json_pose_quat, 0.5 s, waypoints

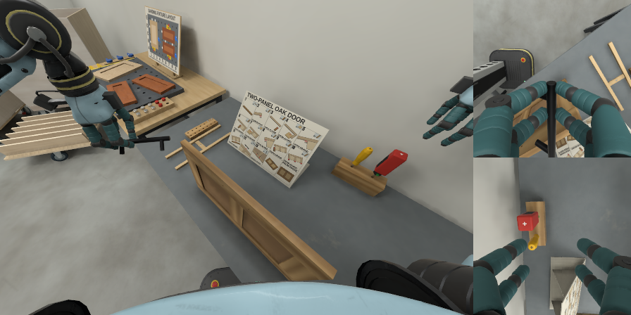R 388 -579 383, 0 -2 -100, -66 75 -2, 57, tips 18 -37 131, 19 37 131, -19 37 131, -19 -37 131. L 432 239 387, 0 0 -100, 100 2 0, 5, tips 19 10 130, 19 -12 130, -19 -11 130, -19 10 130. Base. Camera 128 -12 664, 62 -6 -78, -10 -99 0
{"right": {"position": [0.388, -0.579, 0.383], "rotation": [0.001, 0.354, -0.935, 0.009], "gripper": 0.057, "thumb": [0.018, -0.037, 0.131], "index": [0.019, 0.037, 0.131], "middle": [-0.019, 0.037, 0.131], "ring": [-0.019, -0.037, 0.131]}, "left": {"position": [0.432, 0.239, 0.387], "rotation": [0.000, -0.701, -0.713, -0.001], "gripper": 0.005, "thumb": [0.019, 0.010, 0.130], "index": [0.019, -0.012, 0.130], "middle": [-0.019, -0.011, 0.130], "ring": [-0.019, 0.010, 0.130]}, "base": [0.000, 0.000, 0.000]}

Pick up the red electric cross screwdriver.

{"right": {"position": [0.388, -0.577, 0.384], "gripper": 0.058, "index": [0.019, 0.038, 0.131]}, "left": {"position": [0.433, 0.240, 0.386], "rotation": [0.000, -0.701, -0.713, 0.000], "gripper": 0.001, "thumb": [0.019, -0.014, 0.116], "index": [0.019, 0.027, 0.102], "middle": [-0.019, 0.027, 0.102], "ring": [-0.019, -0.026, 0.103]}}
